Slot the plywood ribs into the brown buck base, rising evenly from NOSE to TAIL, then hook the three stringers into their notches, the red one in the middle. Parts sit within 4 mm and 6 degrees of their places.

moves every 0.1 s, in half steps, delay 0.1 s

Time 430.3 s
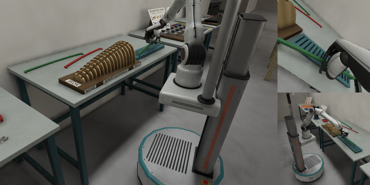C530 R533618655500600500412500548000t524552654i526578656m509564589r486561579l469560572e575511551

R495422484490490495500
R485426475486490493500
R468438462483494491500
R453448449485500489500
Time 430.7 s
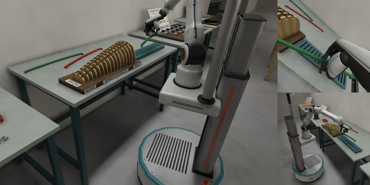C530 R530601650505599491409508542000t524552654i526578656m509564589r486561579l469560572e574508547

R436458437489506489500
R426464430493510488500
R424470426495510490500
R424472424500510492500
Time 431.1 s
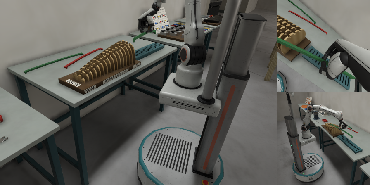C530 R517594637512598486413518546000t524552654i526578656m509564589r486561579l469560572e571505540

R424474422504512496500
R426476422504510498500
R428474422506508500500
R430474422508506502500
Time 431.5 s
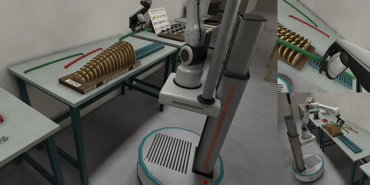C530 R499588618515598488418520554000t524552654i526578656m509564589r486561579l469560572e570500524

R429474420510506503500
R431476420510504505500
R431476418512500505500
R429478418512500503500
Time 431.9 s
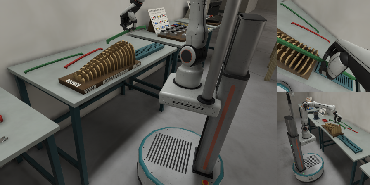C530 R485584602513599495420514558000t524552654i526578656m509564589r486561579l469560572e573498515

R425490420512500501500
R422504424512498499500
R420518428512498497500
R420530432512500495500
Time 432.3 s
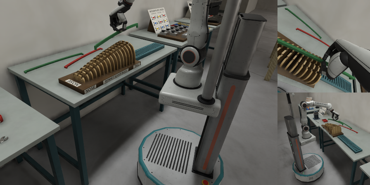C530 R469583586514599505420508559000t524552654i526578657m509564589r486561579l469560572e574498510

R424538434512500497500
R428540434512500501500
R439536439510500503500
R447534447508500506500
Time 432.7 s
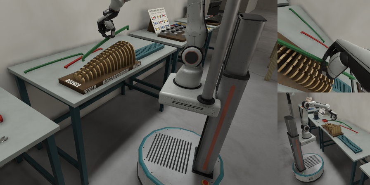C530 R451592570516597516420503560000t524552654i526578657m509564589r486561579l469560572e564499511

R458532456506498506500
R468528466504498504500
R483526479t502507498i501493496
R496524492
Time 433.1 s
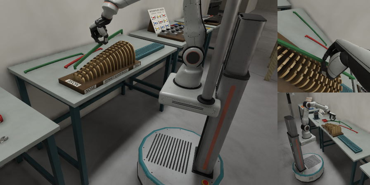C530 R443599563514597520420499560000t524552654i526578657m509564589r486561579l469560572e559500511

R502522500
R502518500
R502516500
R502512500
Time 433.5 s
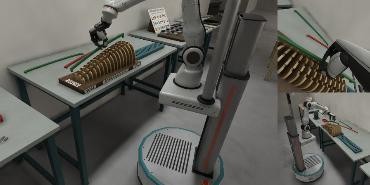C530 R442604562514597520420499560000t525552654i526578657m509564589r486561579l469560572e556501511

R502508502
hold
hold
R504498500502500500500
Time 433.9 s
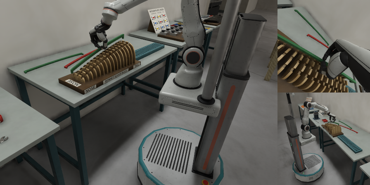C530 R442605562514597520420499560000t525552654i526578657m509564589r486561579l469560572e556501511

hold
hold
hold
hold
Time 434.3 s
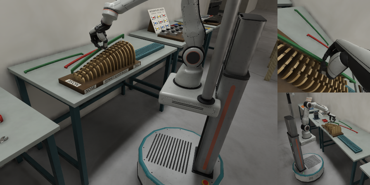C530 R443605562514597521420499560000t525552654i526578657m509564589r486561579l469560572e556501511

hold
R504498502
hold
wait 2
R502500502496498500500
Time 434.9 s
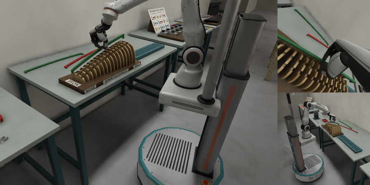C530 R443605563514597520420499560000t525552654i526578657m509564589r486561579l469560572e556501511

R500502506488496499500
R498506508486496499500
R500508506490498503500
R500506500
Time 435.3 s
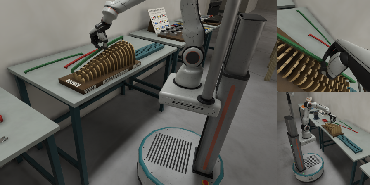C530 R442607563514598514418504558000t525552654i526578657m509564589r486561579l469560572e555502513

R500504496
R498502492
R498504494502500500500
R500506498502500498500
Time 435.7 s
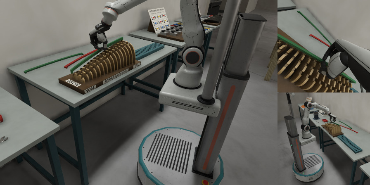C530 R442608562513598513418504558000t525552654i526578657m509564589r486561579l469560572e555502513

R502508500504500498500
R502508500504500498500
R504506498
R506500496
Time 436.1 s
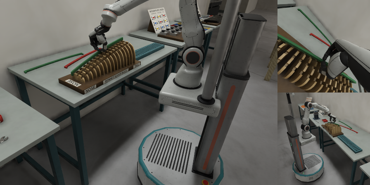C530 R442611562515598515419504558000t525552654i526578657m509564589r486561579l469560572e553502513

R508498496
R508498498
R506500498
R504502500
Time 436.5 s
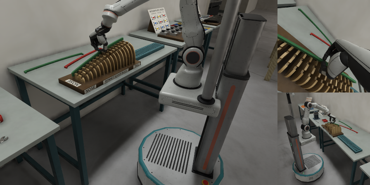C530 R443611562515598515418504558000t525552654i526578657m509564589r486561579l469560572e554502512

R502502500
R500502502
R498500504
R498500504
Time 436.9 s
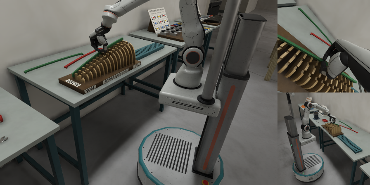C530 R442612562515598515419504558000t525552654i526578657m509564589r486561579l469560572e553502513

R500500502502500500500
R500502502
R502504500
R506504500
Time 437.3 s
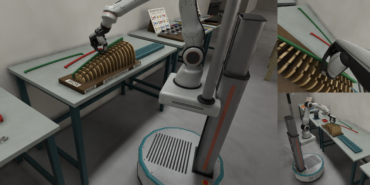C530 R442612562516597516419503558000t525552655i526577656m509564589r486561579l469560572e553502513

R508506502
R506504502
R504504502
R502504502
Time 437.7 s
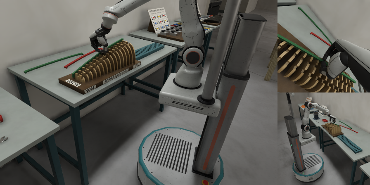C530 R443613562515598516418503558000t525552654i526578656m509564589r486561579l469560572e553502513

R502506502
hold
hold
hold
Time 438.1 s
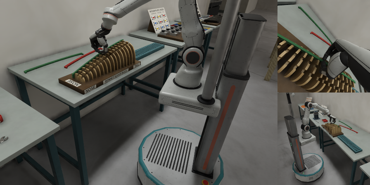C530 R443614562516597516419504558000t525552655i526578656m509564589r486561579l469560572e552503513

hold
Rt500506497i501494497
Rt500503499i501497499
Rt500499500i500501500
hold
Rt500498500i499502500
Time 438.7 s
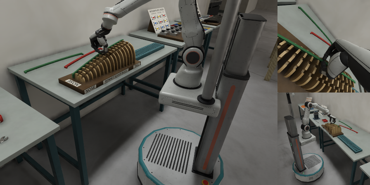C530 R443614562515597516419503558000t525551655i526578657m509564589r486561579l469560572e552502513

Rt500497500i499503500
Rt500496500i499504500
Rt500496500i499507500m500498507r500497504l501498505
Rt500498500m500497510r500498504l500498504
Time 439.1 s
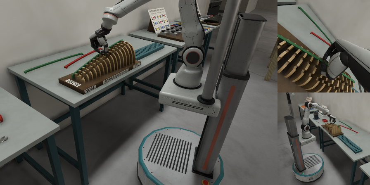C530 R443614562515597516419503558004t525548655i526582657m509564589r486561579l469560572e552502513

Rm500498512r500497509l501497508
Rm500500509r500499506l500499504
Rm500501506r500499504
Rr500500503l500500502
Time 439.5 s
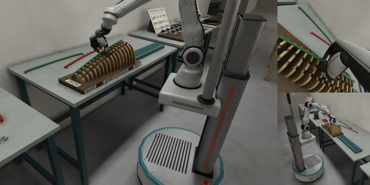C530 R443614562515597516419503558007t525546655i525587657m509561601r486558588l469557579e552502513

R502496500m500500502r500500503
R500492500l501500502
R500484498r500500503l501500502
R500478496t500499500i500501500
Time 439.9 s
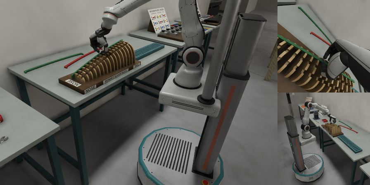C530 R443613562515597516419503558007t525546655i525587657m509562605r486558591l469557581e552502513

R498474496t500496500i500504500r500499502l500499502
R498472496
R498470496l500499501
R498468496l501500501
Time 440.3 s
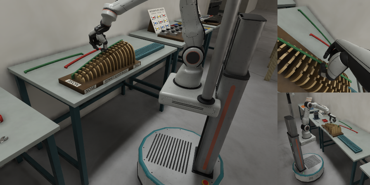C530 R442608561515598516419503558011t525543655i525590657m509562605r486557594l469556584e554502512

R500478498t500499500
R500490498
hold
R502498500
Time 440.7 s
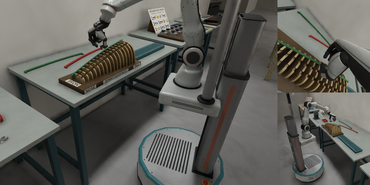C530 R441604561515598516419503558013t524542655i525591657m509562605r486557594l470556585e555501512

hold
B505501500
B517502500
B531505500
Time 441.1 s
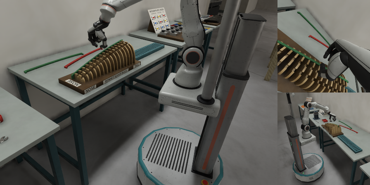C530 R439603561515598516418503558013t524542655i525591657m509562605r486557594l470556585e552501512

B543507500
B552508500
B556508501
B557508501
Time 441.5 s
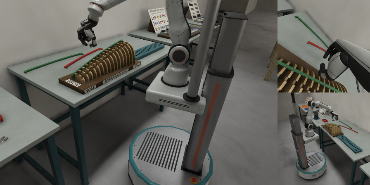C530 R420604565515598516418503558013t524542655i525591657m509562605r486557594l470556585e537501516

B553508500
B545507500
B534505500
B521503500
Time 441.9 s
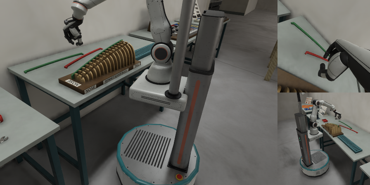C530 R396604570516597516418504558013t525542655i525591657m509562605r486557594l470556585e511501521

hold
hold
hold
hold
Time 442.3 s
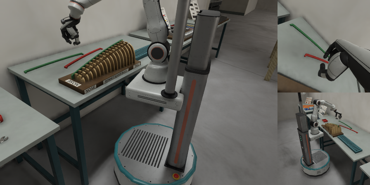C530 R395603570515597516418504558013t524542655i525591657m509562605r486557594l470556585e509501522

hold
hold
hold
R486504507498502500500
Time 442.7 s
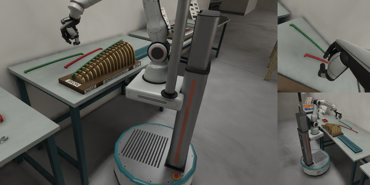C530 R394604571516597516418504558013t524542655i525591657m509562605r486557594l470556585e508502522

R471510514496502498500
R455520523492502498500
R444524529490504501500
R434532536490504501500
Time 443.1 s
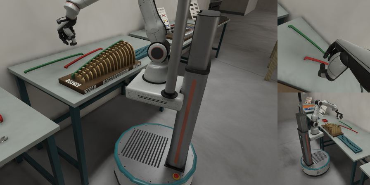C530 R387607574517598511420507559013t525542655i525591657m509562605r486557594l470556585e501504524

R428538542490504503500
R426540546488502505500
R427538548488500507500
R427536548488502509500
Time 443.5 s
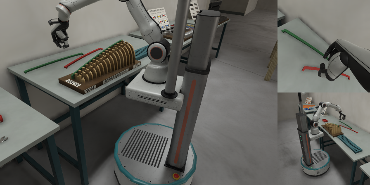C530 R370616582518598502421513560013t525542655i525591657m509562605r486557594l470556585e484515532

R428538546490502509500
R436534540492500508500
R448532531494500508500
R463532522496502506500
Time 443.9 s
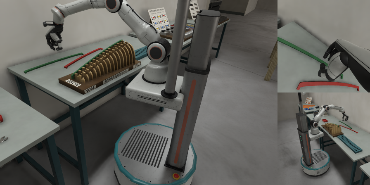C530 R355624591515599494421515559013t525542655i525591657m509562605r486557594l470556585e470530541

R477536515
R486544509500502506500
R494550502
R500546500
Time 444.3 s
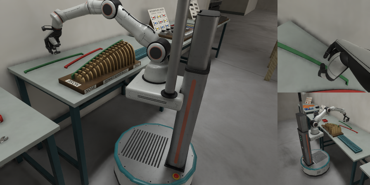C530 R350633594512599492421515560013t525542655i525591657m509562605r486557594l470556585e464539545

R500530500
R502514500
hold
hold
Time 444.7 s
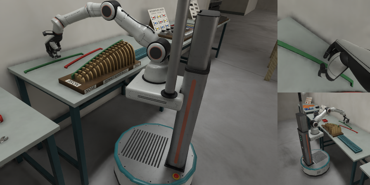C530 R349640594512599492421514560013t525542655i525591657m509562605r486557594l470556585e463542545

R502498500
hold
hold
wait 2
R502502500
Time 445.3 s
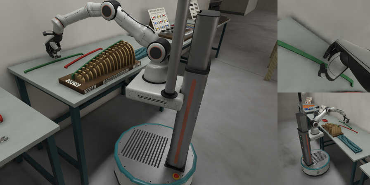C530 R349640594511599492421514560013t525542655i525591657m509562605r486557594l470556585e463541545

R504506500
R504510500
R504510500
R504510500
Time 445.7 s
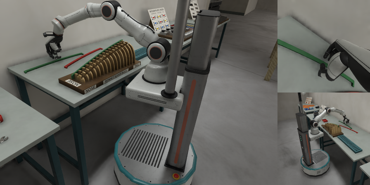C530 R350642594511599492421514560013t525542655i525591657m509562605r486557594l470556585e463542545

R504508500
R502508500
R502506500
R502504500
